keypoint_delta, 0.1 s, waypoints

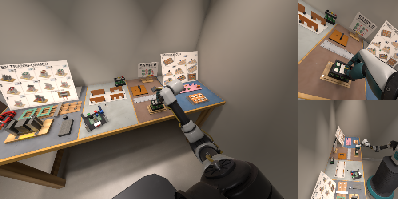R 81 477 523, -12 99 4, -21 -6 98, 0, tips 15 38 124, 16 52 125, 7 45 63, -10 43 56, -22 42 51. Base. Head -30 38. Camera 566, 3 67 74, 100 -4 0

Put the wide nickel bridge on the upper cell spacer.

R510503503484498494484498494t501511496i502489496m500499501r500499500l501499501 B500500500 E505499
